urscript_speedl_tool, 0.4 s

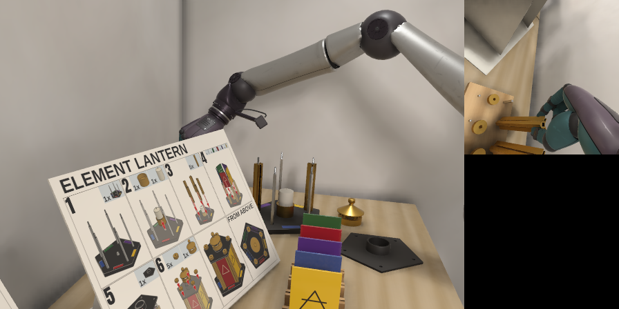R -90 319 1043, -30 93 23, -62 0 -79, 6, tips 16 31 124, 16 60 125, 6 45 63, -10 43 56, -22 42 51. Base. Camera 1255, 1 26 97, 100 -3 0

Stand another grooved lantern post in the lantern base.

speedl(in_tool([-0.025, -0.001, -0.067, 0.01, 0.00, 0.01]), a=5)
rq_move(255)
set_thumb([0.000, 0.000, 0.000])
set_index([0.000, 0.000, 0.000])
set_middle([0.000, 0.000, 0.000])
set_ring([0.000, 0.000, 0.000])
set_little([0.000, 0.000, 0.000])
set_base([0.000, 0.000, 0.000])
